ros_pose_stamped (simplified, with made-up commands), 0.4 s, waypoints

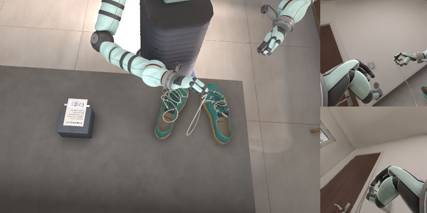R 633 -93 312, 67 70 -25, 30 5 95, 0, tips 15 31 91, 17 42 92, 5 37 56. L 528 120 324, 37 -65 -66, -68 29 -67, 7, tips 15 -26 90, 15 -54 92, 6 -37 62. Base. Camera 917 -356 1014, -36 14 -92, 23 97 6
right_pose: {position: {x: 0.6326, y: -0.0930, z: 0.3122}, orientation: {x: 0.357, y: 0.705, z: 0.588, w: 0.174}}
right_gripper: {position: 0.0000}
right_thumb: {thumb_x: 0.0150, thumb_y: 0.0311, thumb_z: 0.0907}
right_index: {index_x: 0.0166, index_y: 0.0424, index_z: 0.0916}
right_middle: {middle_x: 0.0052, middle_y: 0.0367, middle_z: 0.0557}
left_pose: {position: {x: 0.5279, y: 0.1204, z: 0.3236}, orientation: {x: -0.430, y: 0.803, z: -0.412, w: 0.012}}
left_gripper: {position: 0.0070}
left_thumb: {thumb_x: 0.0148, thumb_y: -0.0255, thumb_z: 0.0902}
left_index: {index_x: 0.0148, index_y: -0.0536, index_z: 0.0916}
left_middle: {middle_x: 0.0055, middle_y: -0.0366, middle_z: 0.0623}
base: {forward: 0.0000, left: 0.0000, turn_left: 0.000}

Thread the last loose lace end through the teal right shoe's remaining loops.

right_pose: {position: {x: 0.5765, y: -0.0695, z: 0.3222}, orientation: {x: 0.213, y: 0.718, z: 0.641, w: 0.169}}
right_gripper: {position: 0.0001}
right_thumb: {thumb_x: 0.0147, thumb_y: 0.0339, thumb_z: 0.0886}
right_index: {index_x: 0.0170, index_y: 0.0393, index_z: 0.0897}
right_middle: {middle_x: 0.0052, middle_y: 0.0367, middle_z: 0.0556}
left_pose: {position: {x: 0.5087, y: 0.1043, z: 0.3136}, orientation: {x: -0.305, y: 0.821, z: -0.483, w: 0.015}}
left_gripper: {position: 0.0069}
left_middle: {middle_x: 0.0047, middle_y: -0.0362, middle_z: 0.0622}
base: {forward: 0.0001, left: -0.0002, turn_left: 0.001}
